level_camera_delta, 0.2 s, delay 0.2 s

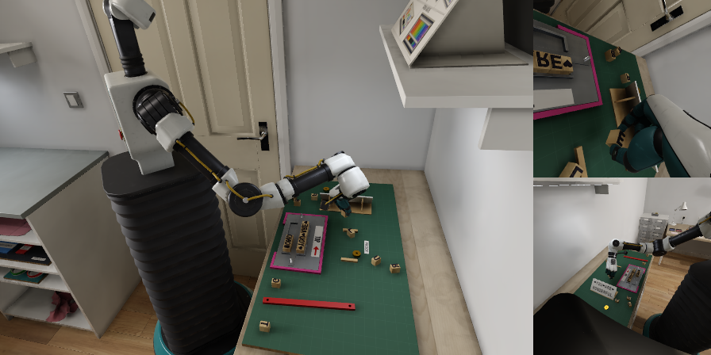R 212 717 913, 32 94 14, -42 1 91, 9, tips 15 30 124, 16 65 125, 7 45 63, -10 42 57, -22 42 51. Base. Camera 789, -4 52 85, 100 9 0

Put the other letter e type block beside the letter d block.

R379499459500435501491t501510497i501491497m500500500r499501499l501499501 B500500500
